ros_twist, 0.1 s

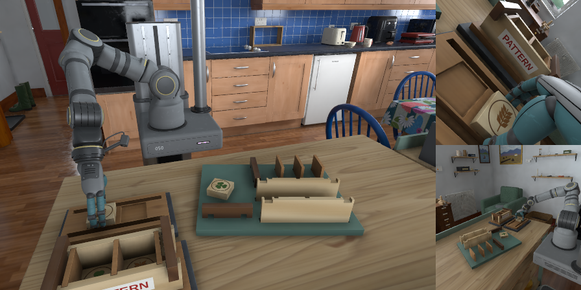R 499 -194 49, -1 -3 -100, 100 1 -1, 59, tips 12 4 105, 18 76 106, 3 76 105. Base. Camera 1011 -69 444, -86 24 -45, 27 96 0

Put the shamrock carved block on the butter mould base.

twist: {linear: {x: -0.023, y: 0.157, z: 0.115}, angular: {x: 0.00, y: -0.01, z: 0.36}}
gripper: {position: 0.077}
thumb: {thumb_x: 0.000, thumb_y: 0.000, thumb_z: 0.000}
index: {index_x: 0.000, index_y: 0.000, index_z: 0.000}
middle: {middle_x: 0.000, middle_y: 0.000, middle_z: 0.000}
cmd_vel: {linear: {x: 0.000, y: 0.000}, angular: {z: 0.00}}
